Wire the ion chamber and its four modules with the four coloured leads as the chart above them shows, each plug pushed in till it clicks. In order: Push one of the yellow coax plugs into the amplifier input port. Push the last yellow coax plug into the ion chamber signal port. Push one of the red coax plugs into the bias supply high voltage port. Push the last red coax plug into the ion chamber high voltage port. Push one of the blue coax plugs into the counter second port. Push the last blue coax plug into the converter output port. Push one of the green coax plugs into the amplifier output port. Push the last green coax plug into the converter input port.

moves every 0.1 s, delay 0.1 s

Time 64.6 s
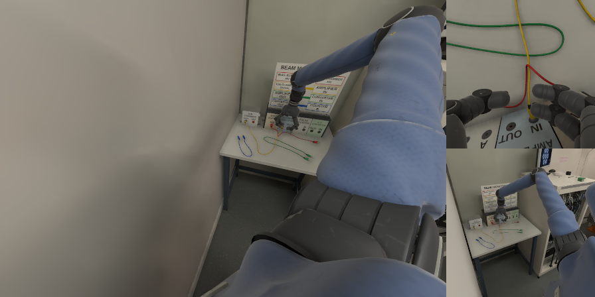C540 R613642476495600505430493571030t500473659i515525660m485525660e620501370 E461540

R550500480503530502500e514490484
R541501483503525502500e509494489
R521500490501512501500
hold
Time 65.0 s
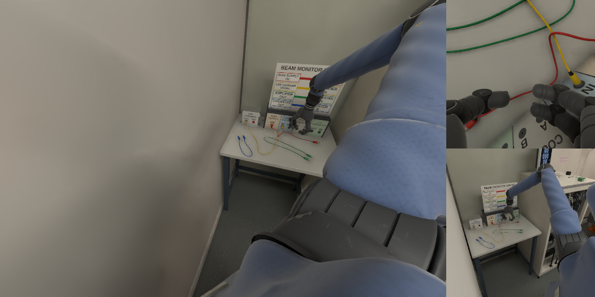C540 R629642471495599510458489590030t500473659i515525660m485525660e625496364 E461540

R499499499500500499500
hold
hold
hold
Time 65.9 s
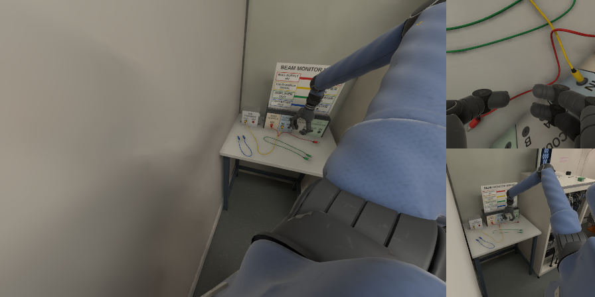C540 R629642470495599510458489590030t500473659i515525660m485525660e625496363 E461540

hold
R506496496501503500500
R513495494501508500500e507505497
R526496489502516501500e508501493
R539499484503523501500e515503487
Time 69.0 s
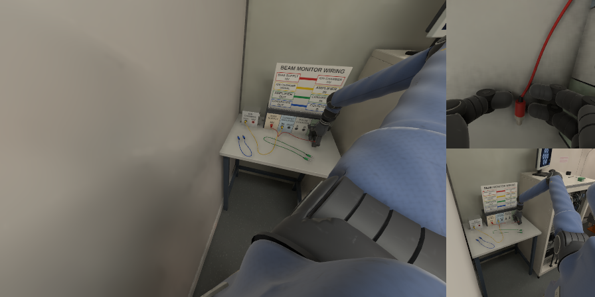C540 R658660460504598518522481596019t500479659i515521660m485521660e642509353 E461540

Rt500503500i500495500m500495500
Rt500503500i500495500m500495500
Rt500503500i500495500m500495500
Rt500504500i500495500m500495500
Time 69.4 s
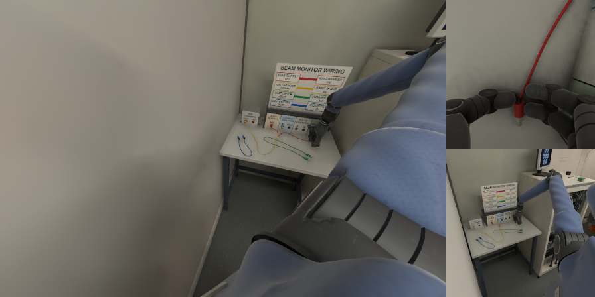C540 R658660460504598518522482596011t500482659i515515660m485515660e642509353 E461540

Rt500504500i500495500m500499500
Rt500499500i500495500m500501500
R500499499i500495500
Ri500494500
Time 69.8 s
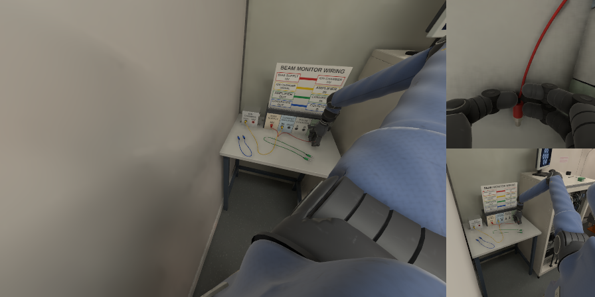C540 R658660460504598518522481596005t500484659i515510661m485514661e642509353 E461540

Ri500494500
Rt500504499i500497498m500497499
Rm500496498
Rt500505499i500499498
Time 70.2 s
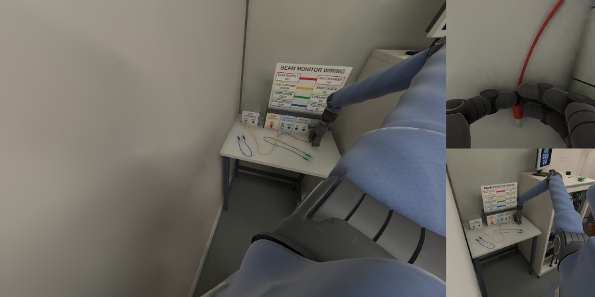C540 R658660460504598518522482596004t500483658i515505661m485514660e642509353 E461540

hold
R499497499
R500495499
R499490499i500497499
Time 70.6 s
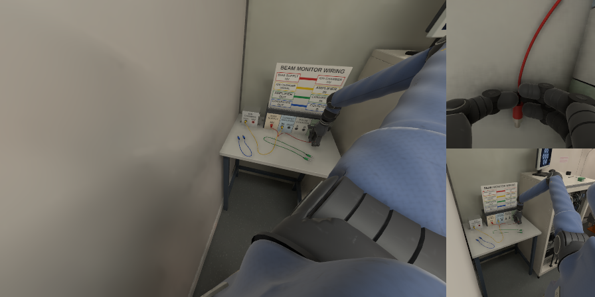C540 R658660460504598518522481596002t500485658i515506660m485513660e642509353 E461540

R497481499m500497499
R491474501501497500500m500497499e495490501
R477473505501491499500t500503498i500497498m500496499
R463475510500485499500t500504498i500496498
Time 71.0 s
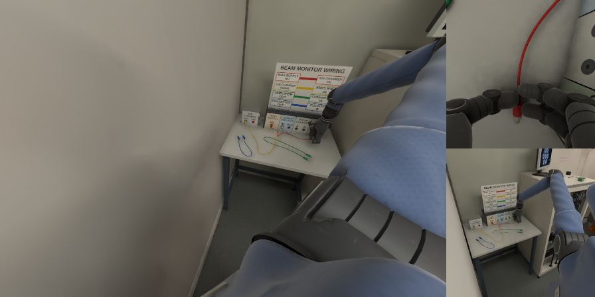C540 R656654461504598519520481596001t500486659i515506660m485512660e641504352 E461540

R452480514500480499500t500505498
R445484516501477499500t500505497i500496498m500495498e484496516
R442487516501476500500t500506497e482497518
R442489515501477500500i500496497m500494497e482501519
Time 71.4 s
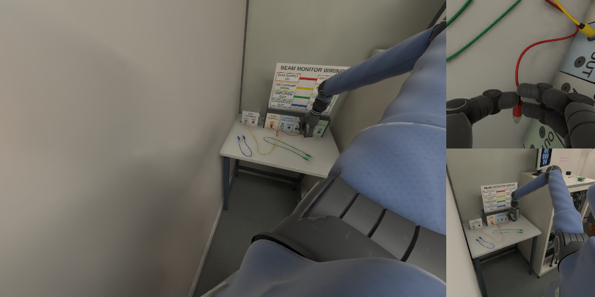C540 R636645467501598520492480598000t500486659i515504660m485512660e635498355 E461540

R446493515501478500500t500507496i500495497m500493497e482505520
R446495516501477500500e481507522
R446498516501478500500t500508495e479507523
R447498515502478501500i500495497m500492496e477506523
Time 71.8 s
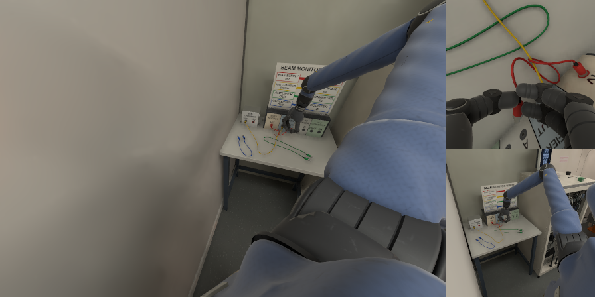C540 R608642476494598520454480586000t500486659i515502659m485512660e623496366 E461540

R447498514502478501500t500509495m500491496e474504523
R447497515502478501500
R447498515502478501500t500510494i500495497m500490495
R447498515502478501500
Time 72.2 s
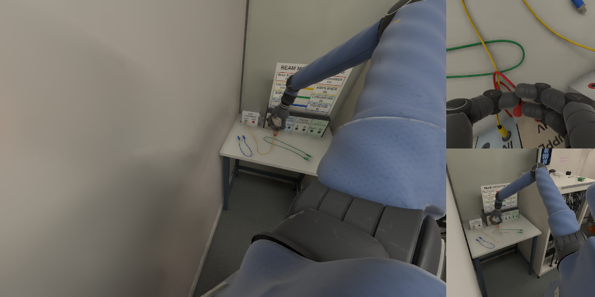C540 R587643482488597519430478568000t500487659i515501659m485512661e614496372 E461540

R446498516502478501500t500511494i500494497m500489495e461505526
R449499516501479501500
R455501516501481501500t500512492i500494496m500488494
R466504516502485501500
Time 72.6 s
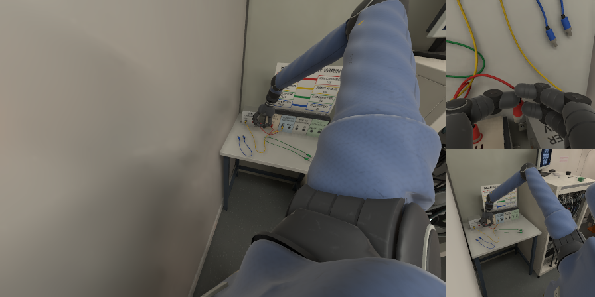C540 R560643491481597514410477538000t500487659i515501659m485512661e594496385 E461540

R482510515501491501500t500513491i500493495m500487493
R495513514501496501500
R501510510
R503505505t500514491i500492495m500485493
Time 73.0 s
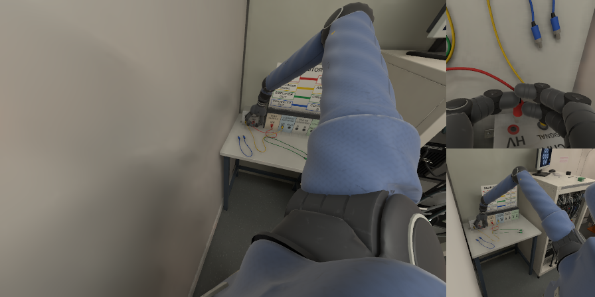C540 R553648497479597512406477526000t500487659i515501659m485513661e588501389 E461540

R501500501t500515490m500485492
Rt500512492i500494496m500487494
Rt500510493i500495497m500489494
hold
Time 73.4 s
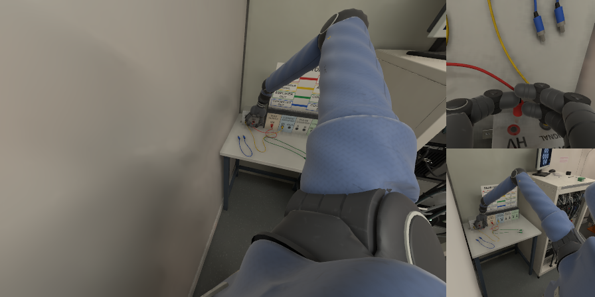C540 R553650499479597513407476526000t500487660i515500659m485512661e587503390 E461540

hold
hold
R501498498
hold
hold
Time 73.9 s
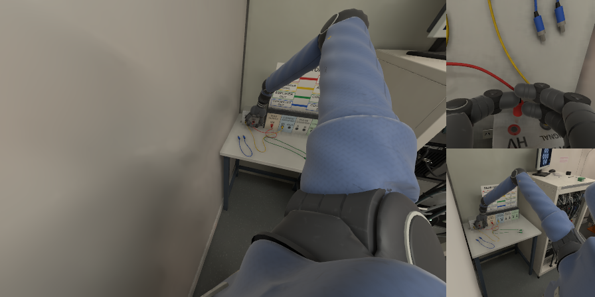C540 R554650499479597513407476526000t500487660i515500659m485512661e588504390 E461540

hold
R501498501502501500500
R503498503503501499500
R503498503504501499500
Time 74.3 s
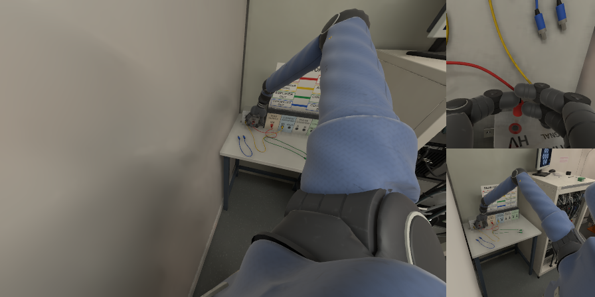C540 R555650500479597515407476527000t500487660i515500659m485512661e588504390 E461540

R502498503504501499500
R502498502502501499500
R501498501
R500498501
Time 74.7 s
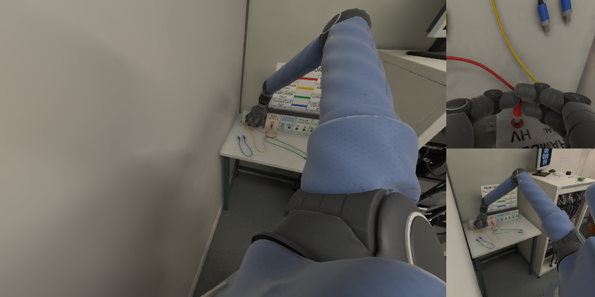C540 R555650502481596518407476527000t500487660i515500659m485512661e589503390 E461540

R501497502
R501497503
R501498504
R503498505t500511493m500488494
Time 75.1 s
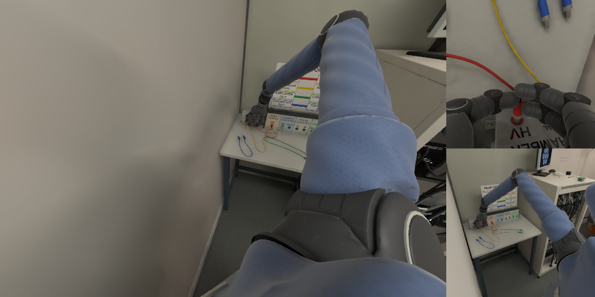C540 R556650504481596518407476527000t500487660i515500659m485512661e588505391 E461540

R503498505t500513491i500493495m500487493
R503498506t500515490i500491494m500485492
R504498507t500517489i500490493m500484491
Rt500518487i500489492m500482490
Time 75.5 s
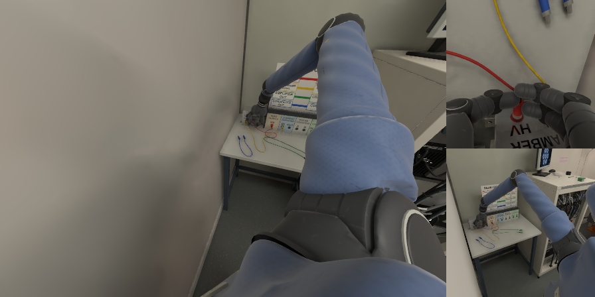C540 R557650506481596518407476527000t500488660i515500659m485513662e587506392 E461540

Rt500520485i500487491m500480488
R501497500
R500497497
hold
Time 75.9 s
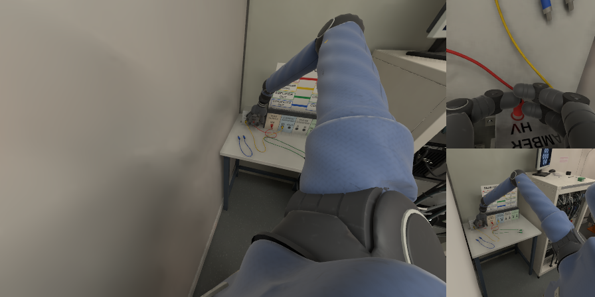C540 R557650506481596519407476527000t500488659i515497658m485513662e587506391 E461540

R500497497
hold
hold
Rt500517487i500494494m500482489
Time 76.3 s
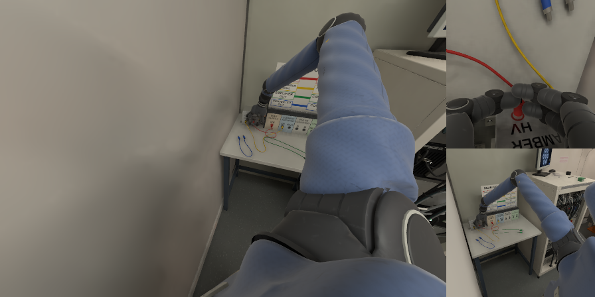C540 R556650505481596519407476527000t500489659i515497658m485513662e587505391 E461540

Rt500505495i500507499m500493494
Rt500492498i500521502m500505497
Rt500486501m500509499
Rt500485502i500520503m500511500
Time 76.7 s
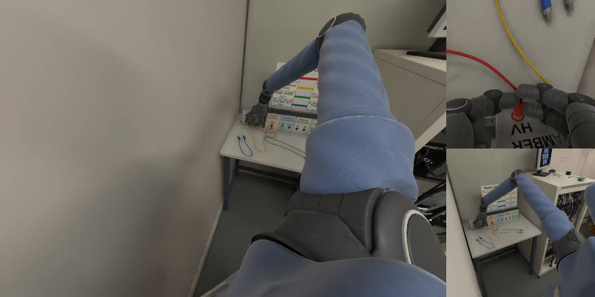C540 R556650505481596518407476527004t500485658i515509658m485515659e587505391 E461540

Rt500493500i500511501m500507500
Rt500499499m500502500
Ri500502500
hold
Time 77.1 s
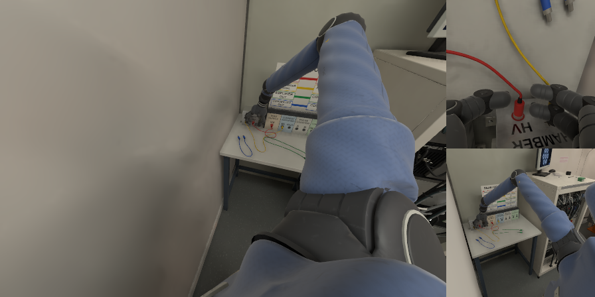C540 R557650505481596518407476527025t500475658i515523660m485523660e587505391 E461540

hold
R500495497
R500492497
R498487494498500498500e488496503
R496483489495501495500
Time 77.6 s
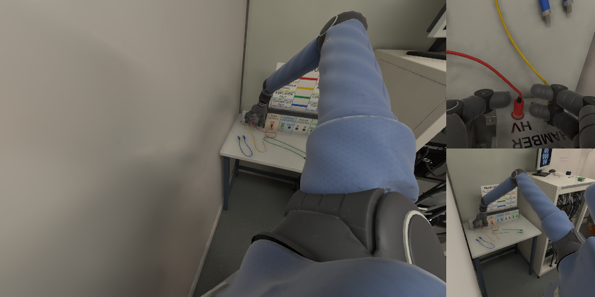C540 R557649505481596518407477527025t500476658i515523660m485523660e586503391 E461540

R492481484493500492500t500499500i500501500m500501500
R490484479490498489500
R485488471490494491500
R479494462493486497500
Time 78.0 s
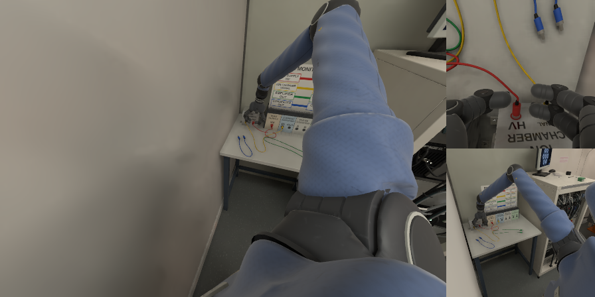C540 R554643499491599509405489528026t500475658i515524660m485524660e575496391 E461540

R477500455497479503500e497486494
R474504451499474507500
R475508455499476509500
R480514466499482508500
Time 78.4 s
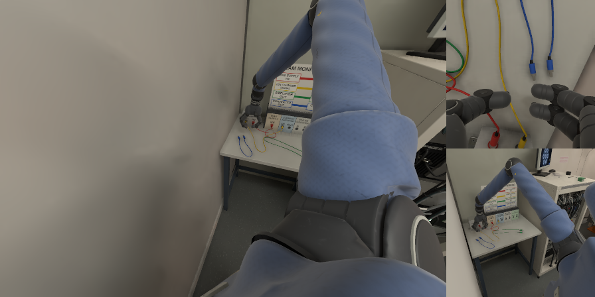C540 R543643478487599500401487495027t500475658i515524660m485524660e576486387 E461540

R488516480499489505500
R495514491499495502500
R499508497
R500502498
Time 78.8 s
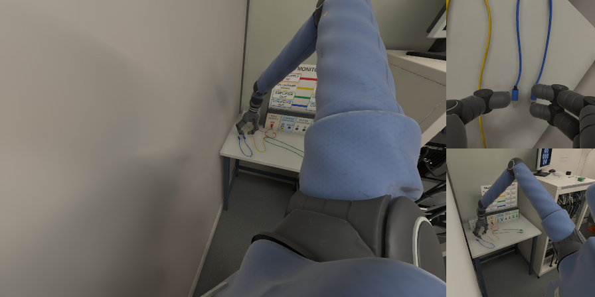C540 R538650471482598497404482481027t500475658i515524660m485524660e577489387 E461540

hold
hold
hold
R500505499
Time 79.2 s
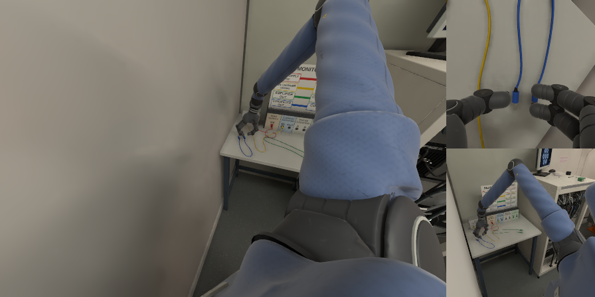C540 R538651470481598497404481481027t500475658i515524660m485524660e577489388 E461540

R500512499
R500515499
R499515499
R500511499e496515508
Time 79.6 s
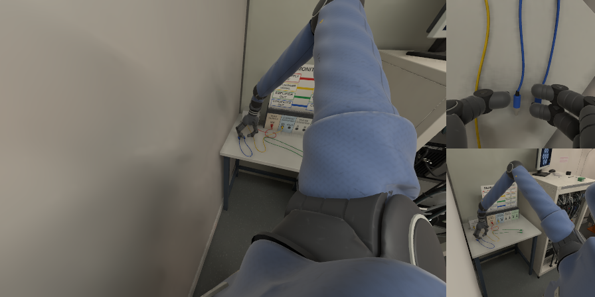C540 R538657471481598496404481481027t500475658i515524660m485524660e576494390 E461540

R500505499t500504500i500496500m500496500e496511506
R501501499t500505500i500495500m500495500e498508504
R502500499t500505500i500495500m500495500
Rt500503500i500495500m500495500
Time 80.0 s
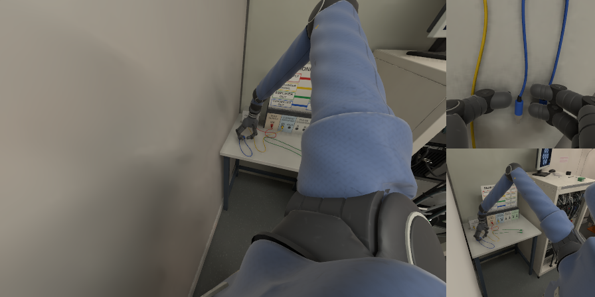C540 R538660471482598496404481481021t500478658i515521660m485521660e576495391 E461540

Rt500502500i500495500m500495500
Rt500503500i500495500m500495500
Rt500503500i500495500m500495500
Rt500504500i500495500m500495500
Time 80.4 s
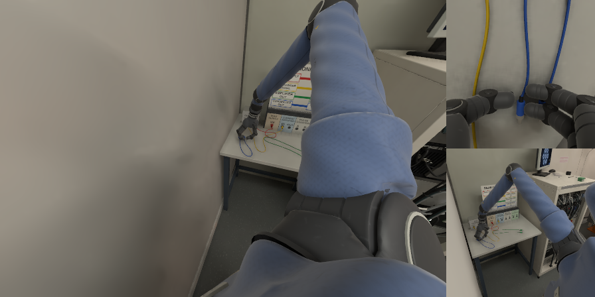C540 R539660471481598497404481481011t500481658i515515660m485515660e576495391 E461540

Rt500504500i500495500m500495500
Rt500504500i500495500m500495500
Rt500499500i500499500m500499500
Rt500507496i500494497m500494497
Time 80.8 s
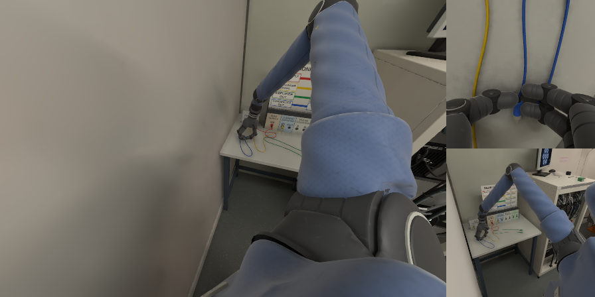C540 R539660471481598497404481481002t500485659i515510660m485510660e576495391 E461540

Rt500515491i500489493m500488493
Rt500520487i500485490m500484490
Ri500489494m500483490
Rt500517488i500492496m500482490
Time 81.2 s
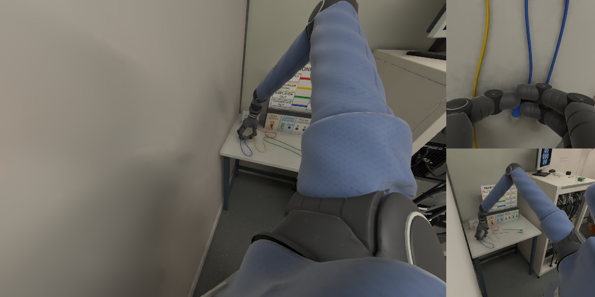C540 R539660471481598497404481481000t500489658i515501655m485510660e576495391 E461540

Ri500492496
Rt500517488i500492495m500481490
hold
hold
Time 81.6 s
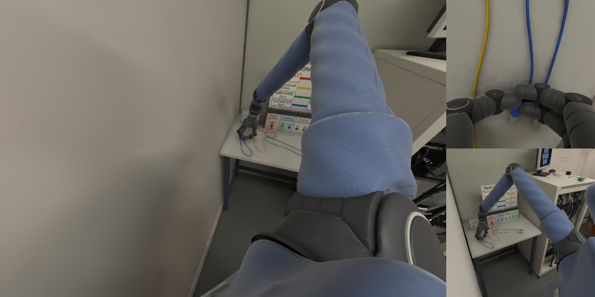C540 R539660471481598497404481481000t500490658i515500656m485510661e576495391 E461540

hold
R500496498
R500492498
R503483499500501500500
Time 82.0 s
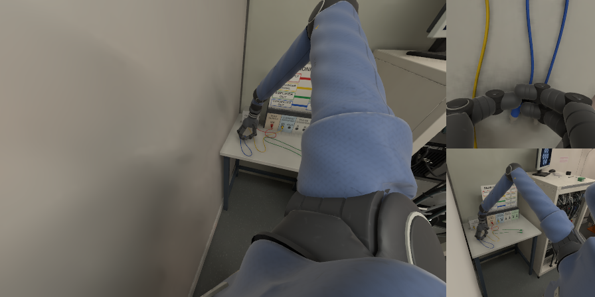C540 R539659471481598497404481481000t500490658i515500656m485510661e576494390 E461540

R508475498
R521472497501501499500
R537474495501502498500
R551478495501503497500e517489488
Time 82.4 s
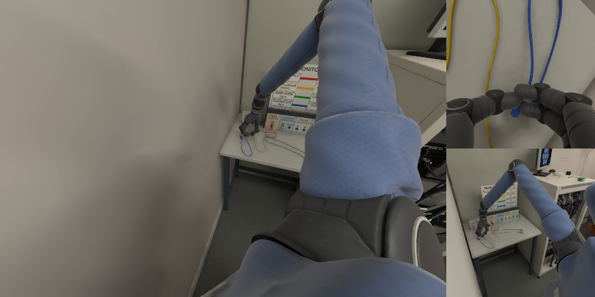C540 R546650470482598498403482483000t500490658i515500656m485510661e583487384 E461540

R559482495501503496500e517491488
R561487494501503496500e519495489
R561491494501504497500e519499491
R560495494501504496500e518503494
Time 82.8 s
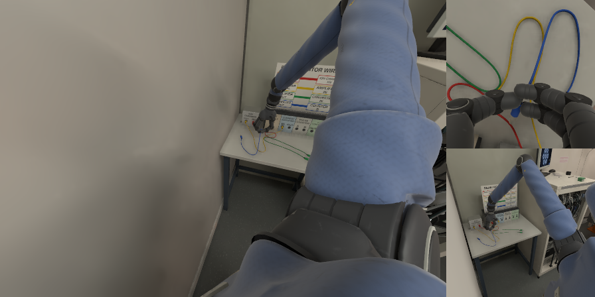C540 R569643469486599501402486487000t500490658i515500656m485510661e590482379 E461540

R559497494501503496500e517506495
R559498494501504496500e515507497
R559499494501504496500
R558499494501503496500
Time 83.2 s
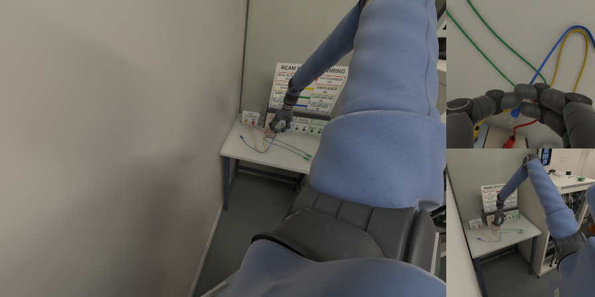C540 R596642467491600503401491493000t500490658i515500656m485510661e598482374 E461540

R559499494501503496500
R558499495501504496500
R557499495501504496500e512514501
R554501497501503496500e509516504
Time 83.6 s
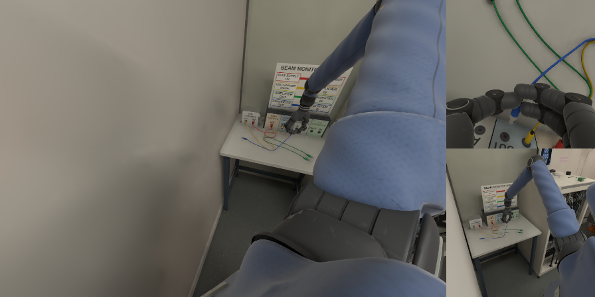C540 R622643465496600504400496498000t500490658i515500656m485510661e606484371 E461540

R546505500501503496500
R531511505
R518515510
R509513509
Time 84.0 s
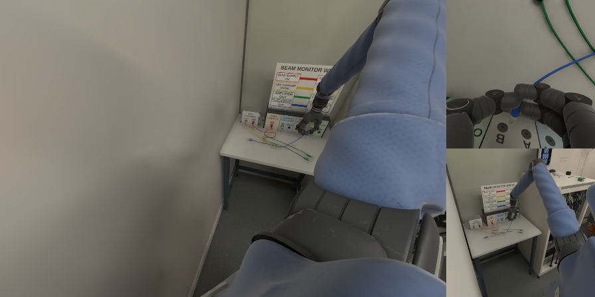C540 R642646466500600505400500502000t500490658i515500656m485510661e610490372 E461540

R503508506
R500502502
hold
hold
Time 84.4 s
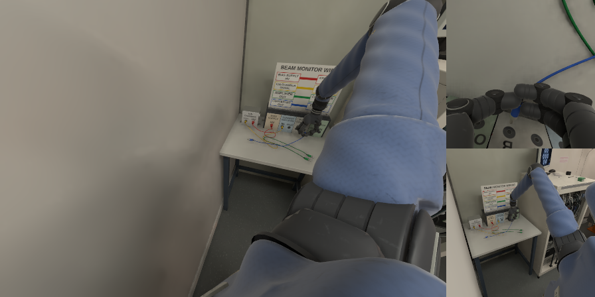C540 R645651469500600505400500502000t500490658i515500656m485510661e611495374 E461540

hold
R500499499
hold
R499498499
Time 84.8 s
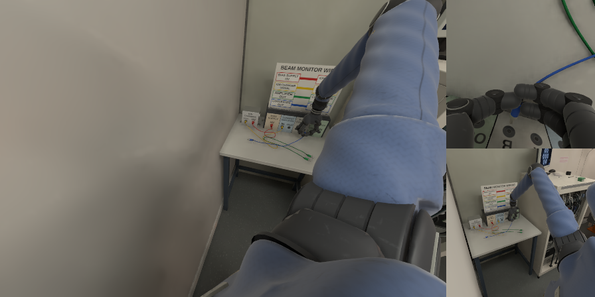C540 R645651469501600505400501502000t500490658i515500656m485510661e611496374 E461540

R498498499
hold
hold
hold
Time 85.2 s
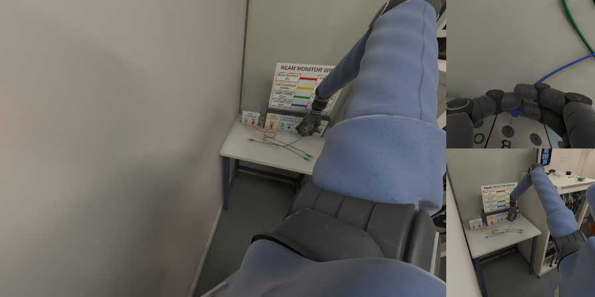C540 R644651469501600505400501502000t500490658i515500656m485510661e611496374 E461540

hold
hold
hold
R500498502
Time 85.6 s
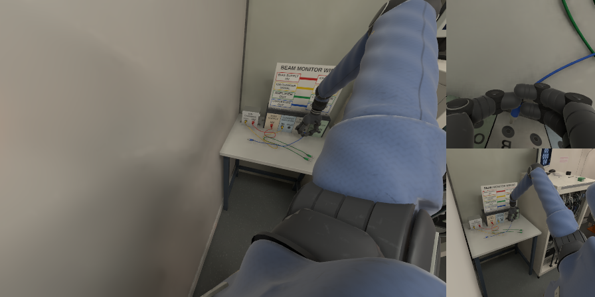C540 R644651469501600505400501502000t500490658i515500656m485510661e611496374 E461540

R501498505
R502498506
R502498506499500499500
R500498503
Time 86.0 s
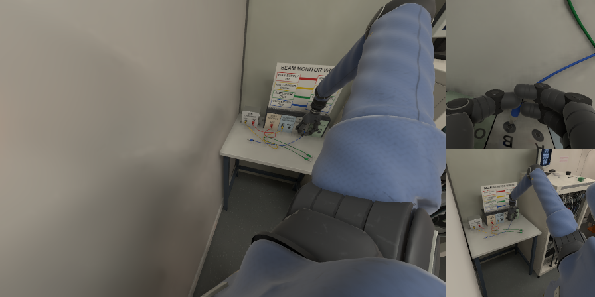C540 R645651472501600504400501502000t500490658i515500656m485510661e610498376 E461540

R500497502
R501497501501500500500
R501498502
R501498503
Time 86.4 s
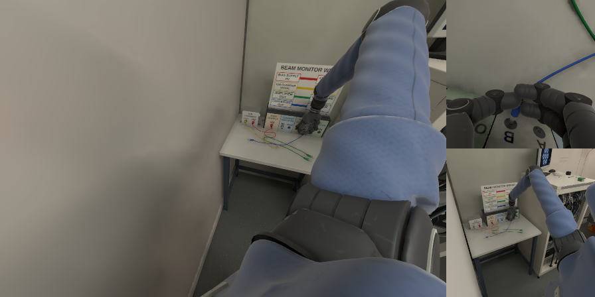C540 R646651474501600505400501502000t500490658i515500656m485510661e610499377 E461540

R501498504
R502498505
R502498506
R502498507
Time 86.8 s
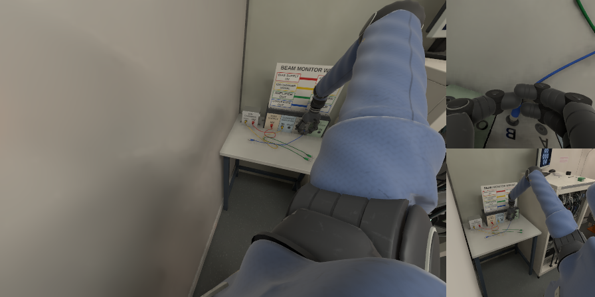C540 R646651476501600504400501502000t500490658i515500656m485510661e610500378 E461540

R502498508
hold
hold
R500498501
